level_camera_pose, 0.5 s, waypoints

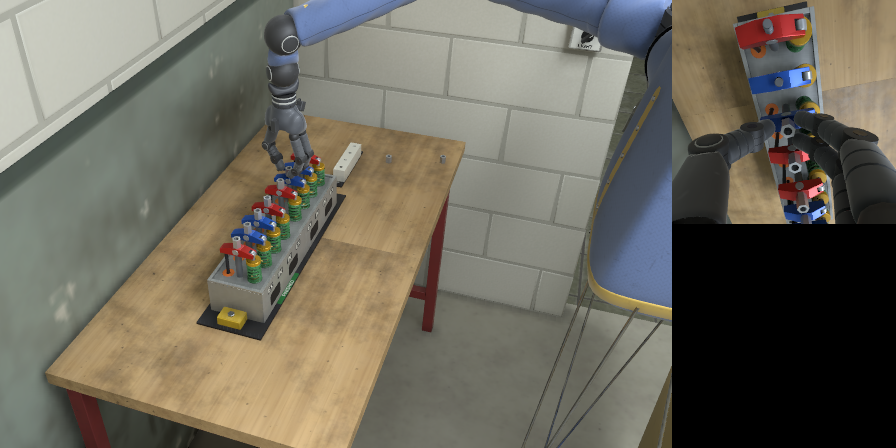R -122 956 1541, 0 100 -1, 84 -1 -55, 22, tips 0 -23 177, 15 22 178, -15 22 178. Base. Camera 1162, 0 60 80, 100 0 0
R470739635500600499584499445022t500500500i500500500m500500500 B500500500

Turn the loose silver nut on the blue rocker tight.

R480739633500600499584499445022
